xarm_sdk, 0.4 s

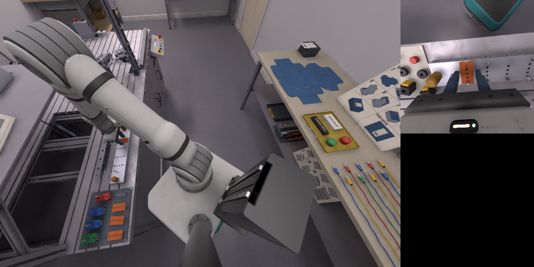R 531 72 40, 0 0 -100, -68 74 0, 39. Base. Camera -38 96 734, 28 -40 -87, -82 -57 0
arm.set_servo_cartesian([530.8, 72.4, 39.6, 180.0, -0.1, -137.4])
arm.set_gripper_position(300)
base.move(0.0, 0.0, 0.0)

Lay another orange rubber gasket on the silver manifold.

arm.set_servo_cartesian([494.3, 106.9, 83.6, 180.1, -0.1, -137.4])
base.move(-0.2, 0.0, 0.0)
